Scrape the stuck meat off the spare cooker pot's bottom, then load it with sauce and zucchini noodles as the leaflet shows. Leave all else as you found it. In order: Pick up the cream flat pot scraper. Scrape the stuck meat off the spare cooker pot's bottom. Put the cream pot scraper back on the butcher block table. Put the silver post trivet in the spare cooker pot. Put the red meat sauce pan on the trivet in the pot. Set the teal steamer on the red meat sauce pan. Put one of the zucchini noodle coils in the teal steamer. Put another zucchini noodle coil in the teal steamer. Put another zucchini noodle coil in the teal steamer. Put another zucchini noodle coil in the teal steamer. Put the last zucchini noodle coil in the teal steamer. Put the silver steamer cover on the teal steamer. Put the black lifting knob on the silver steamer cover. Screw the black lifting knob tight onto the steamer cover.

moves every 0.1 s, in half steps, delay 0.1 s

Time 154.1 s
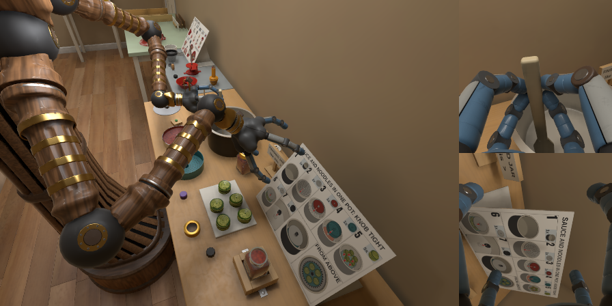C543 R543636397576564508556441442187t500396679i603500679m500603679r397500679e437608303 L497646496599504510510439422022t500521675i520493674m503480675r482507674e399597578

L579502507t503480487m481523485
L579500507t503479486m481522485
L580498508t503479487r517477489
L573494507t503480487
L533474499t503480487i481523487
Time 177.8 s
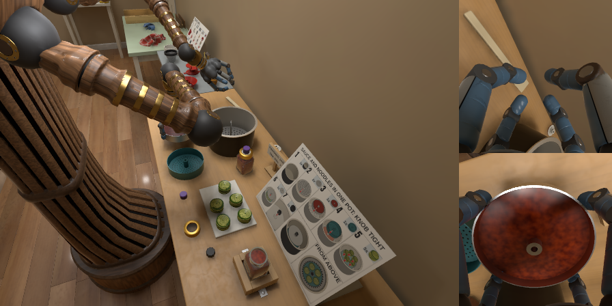C543 R441675482500600501562499578160t500408680i589500679m500587680r410500679e483605387 L501651553572564527540430559044t500532679i532500679m500468679r469500679e389551598

R521402497i478501501m500479500r523500501e523458507
R531404498e524456502
R547416498e524454497
R562430498e523456488
R581456498e518464479
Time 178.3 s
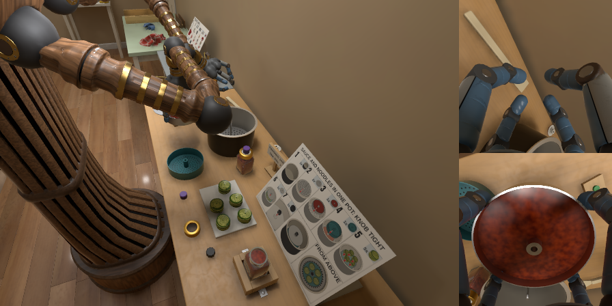C543 R452650482500600500562500578159t500408680i589500679m500587680r410500679e491592386 L501651553572564527540430559044t500532679i532500679m500468679r469500679e389551598

R592478497e512472474
R598490497e511476472
R596494498e509478477
R596496498e509478484
R596496498e508480488
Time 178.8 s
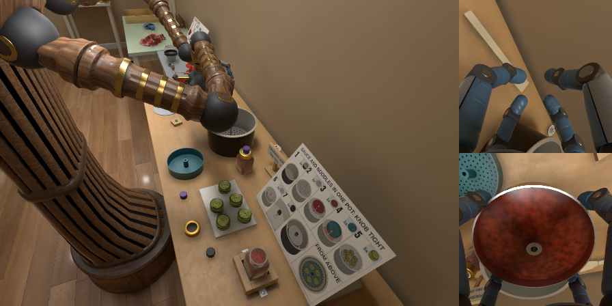C543 R476647483499600500562500578159t500408680i589500679m500587680r410500679e493586381 L501651553572564527540430559044t500532679i532500679m500468679r469500679e389551598

R595496497e506482492
R595500497m500480501r522501501e507482495
R592514497e503490500
R579528497e500500503
R549534498e498508506
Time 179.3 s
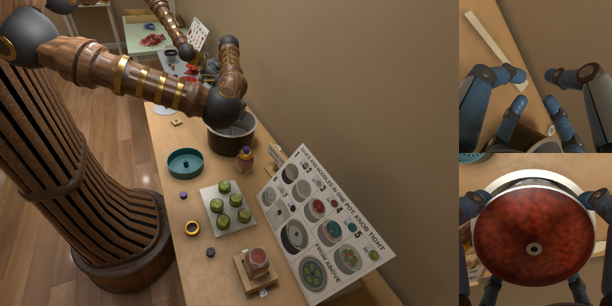C543 R502650483499600500562501578159t500408680i589500679m500587680r410500679e495582378 L501651553572564527540430559044t500532679i532500679m500468679r469500679e389551598

R518532497e495514506
R501518498t500511501m500479500r523501501e496510505
Re499504504
hold
hold
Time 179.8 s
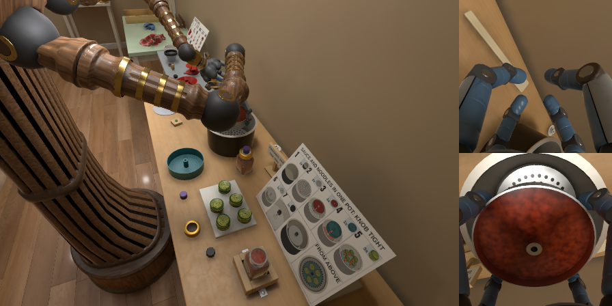C543 R506657483500600500562500578159t500408680i589500679m500587680r410500679e494584379 L501651553572564527540430559044t500532679i532500679m500468679r469500679e389551598

R500502500
R499508504
R499508504
R497504500
R497504497
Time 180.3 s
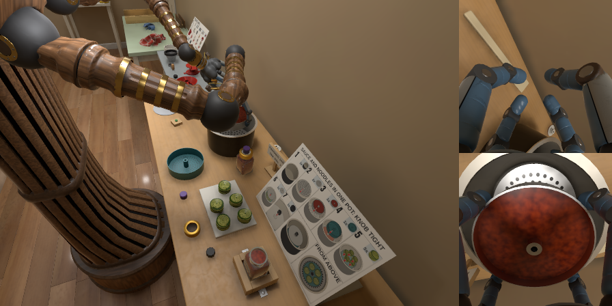C543 R507659484500600500562500578159t500408680i589500679m500587680r410500679e493585380 L501651553572564527540430559044t500532679i532500679m500468679r469500679e389551598

R497504497
hold
hold
hold
R500520497i478502501r523502501
R500544497e492518506
